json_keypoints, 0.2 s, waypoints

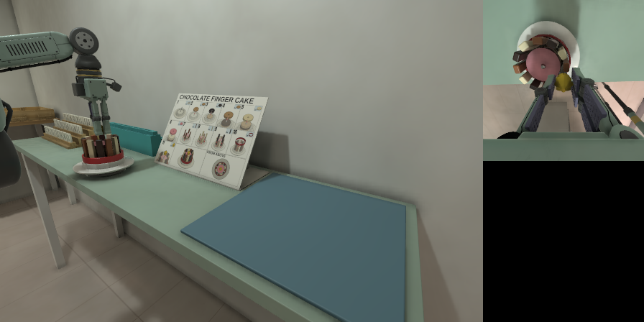R 596 186 162, 0 -1 -100, -28 -96 1, 28. Base. Camera 88 -486 295, 89 33 -32, 35 -94 2
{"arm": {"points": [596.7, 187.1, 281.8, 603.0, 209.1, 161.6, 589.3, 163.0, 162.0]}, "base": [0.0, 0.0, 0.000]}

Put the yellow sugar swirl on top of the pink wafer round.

{"arm": {"points": [607.1, 226.4, 267.5, 612.8, 249.4, 147.6, 601.5, 204.0, 147.5]}, "base": [-0.1, -0.3, 0.000]}
